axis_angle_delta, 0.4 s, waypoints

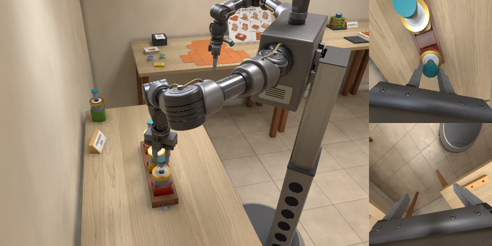R 489 -340 1092, 1 0 -100, -34 94 0, 110. L 357 473 1050, 1 1 -100, -98 -17 -1, 36. Base. Camera -129 1229 1832, 38 -73 -57, -88 -47 1

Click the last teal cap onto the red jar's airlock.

right position: 0.2 0.1 0.0; rotation: -0.46 0.89 0.01 0.2
left position: 0.1 0.1 0.0; rotation: -0.48 0.80 0.37 0.4; gripper: 2.6
base: 0.0 0.0 0.0
